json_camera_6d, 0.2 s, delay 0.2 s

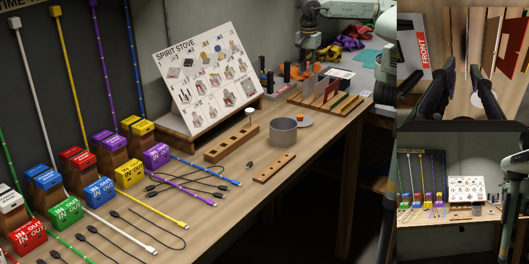R 427 -250 1824, 7 86 50, 76 28 -59, 24. Base. Camera 1703, -8 -87 -49
{"arm": {"position": [0.427, -0.250, 1.824], "rotation": [0.651, -0.419, 0.633, 0.756, 0.277, -0.593], "gripper": 0.024}, "base": [0.000, 0.000, 0.000]}

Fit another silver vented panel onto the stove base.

{"arm": {"position": [0.434, -0.239, 1.822], "rotation": [0.651, -0.416, 0.635, 0.755, 0.269, -0.598], "gripper": 0.024}, "base": [0.000, 0.000, 0.000]}
